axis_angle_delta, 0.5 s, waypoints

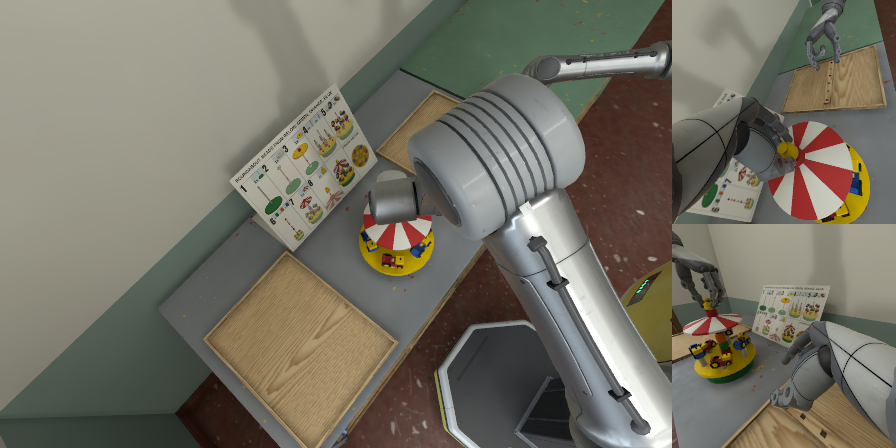R 569 -310 174, -15 64 -75, 89 42 18, 29, tips 13 20 134, 17 81 136, 7 47 80, -11 43 71. L 580 2 251, -2 0 -100, -63 78 1, 20, tips 16 -32 134, 25 -69 135, 6 -68 135, -11 -43 68. Base. Camera 340 355 1013, 38 -27 -89, -75 -65 -13

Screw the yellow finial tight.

right position: 0.0 0.1 0.0; rotation: -0.93 0.37 0.03 0.1; gripper: 2.8; thumb: 0.0 0.0 0.0; middle: 0.0 0.0 0.0; ring: 0.0 0.0 -0.1
left position: 0.0 -0.1 -0.1; rotation: -0.01 0.01 -1.00 43.4; gripper: 0.5; thumb: 0.1 -1.8 -0.5; index: -0.1 0.8 -0.2; middle: 0.0 0.7 -0.2; ring: 0.0 -0.1 -0.5
base: 0.0 0.0 -0.1
